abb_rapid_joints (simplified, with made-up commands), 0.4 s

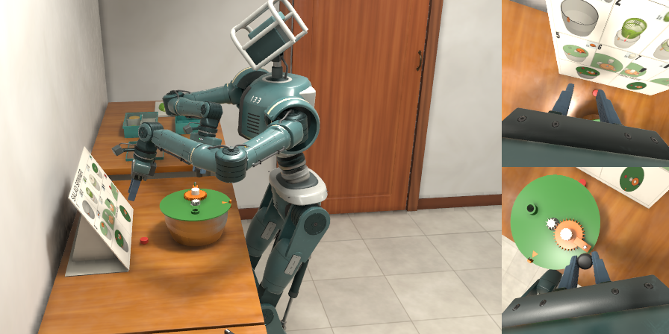R joints 77 24 -83 136 -116 94 72, 305 -10 196, 27 21 -94, 59 -81 0, 25. L joints 84 41 -81 97 -109 83 49, 553 179 220, 34 -3 -94, -10 -100 0, 42. Torso joints 431. Base. Camera 641 1868 1007, -25 -89 -39, -96 27 0
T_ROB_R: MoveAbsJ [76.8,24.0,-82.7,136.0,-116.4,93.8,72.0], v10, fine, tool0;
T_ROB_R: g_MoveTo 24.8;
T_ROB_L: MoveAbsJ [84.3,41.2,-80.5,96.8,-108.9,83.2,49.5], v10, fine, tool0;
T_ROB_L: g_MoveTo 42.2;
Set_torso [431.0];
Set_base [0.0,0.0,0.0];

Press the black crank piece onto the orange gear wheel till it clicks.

T_ROB_R: MoveAbsJ [74.9,23.0,-85.2,131.1,-120.1,91.0,68.9], v80, fine, tool0;
T_ROB_R: g_MoveTo 0.1;
Set_base [-0.1,0.2,0.0];
